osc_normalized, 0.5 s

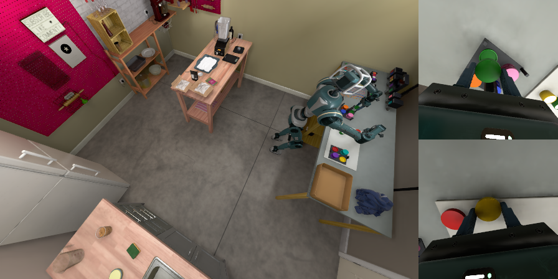R 566 -134 22, 1 0 -100, -3 -100 0, 54. L 531 224 94, -1 -1 -100, -3 -100 1, 54. Base. Camera -783 -1209 1476, -15 39 -91, 96 28 -4

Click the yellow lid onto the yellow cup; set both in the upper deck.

[-0.095, 0.071, 0.296, 0.000, 0.000, 0.000, 0.20, 0.000, 0.000, 0.000, 0.000, 0.000, 0.000, 0.19, 0.000, 0.000, 0.000]
